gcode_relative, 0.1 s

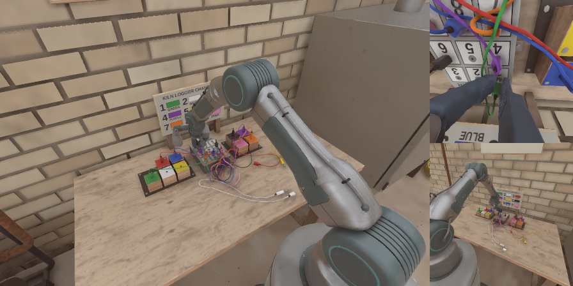R 780 -4 86, 38 -9 -92, 34 94 5, 12. Base. Camera 45 324 760, 66 -40 -64, -54 -84 -3

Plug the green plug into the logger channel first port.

G91 G1 X0.3 Y0.1 Z-2.5 A0.0 B0.0 C0.0 S0.2
